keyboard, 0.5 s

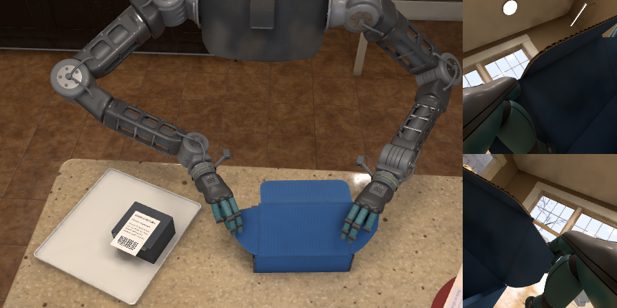R -19 1013 696, 28 73 -62, 28 -68 -67, 46, tips 15 16 124, 24 78 125, 6 78 125, -10 40 67. L 263 1008 668, -38 73 -57, 39 68 61, 48, tips 15 -15 124, 24 -78 125, 6 -78 126, -10 -41 67. Base. Camera 1150, -1 74 68, 100 2 0

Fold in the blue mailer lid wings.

R> d19 s3 q3 L> a20 e3 x1 ring 0 0 -1
